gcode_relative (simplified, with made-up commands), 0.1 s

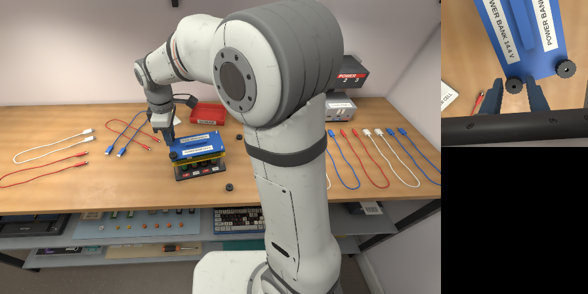R 463 304 118, 0 0 -100, -100 1 0, 33. Base. Camera 3 149 582, 67 -1 -74, -1 -100 0

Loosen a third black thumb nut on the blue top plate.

G91 G1 X0.2 Y0.0 Z-0.3 A-0.1 B0.0 C-7.0 S18.6
